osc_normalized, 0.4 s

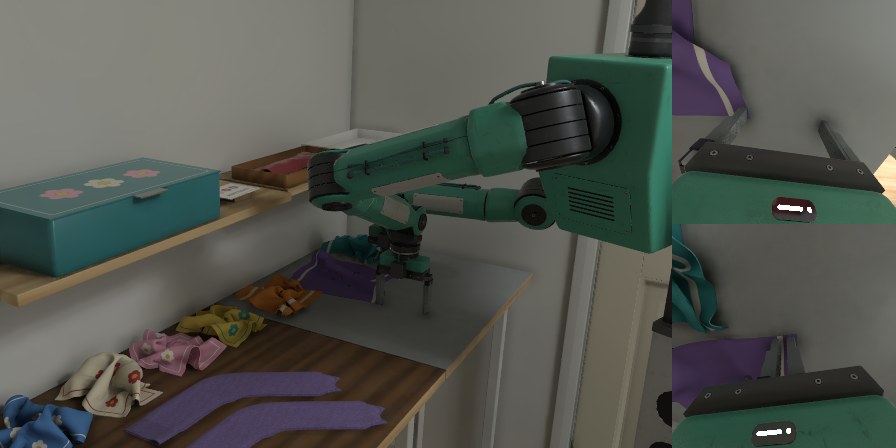R 715 -79 15, -1 -1 -100, -94 -33 1, 10. L 541 50 14, -1 0 -100, -94 -33 1, 107. Base. Camera -526 1200 689, 72 -63 -30, -65 -76 3

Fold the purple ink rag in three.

[-0.006, -0.013, -0.012, 0.000, 0.000, 0.000, 0.82, 0.000, 0.000, 0.000, 0.000, 0.000, 0.000, -0.95, 0.000, 0.000, 0.000]
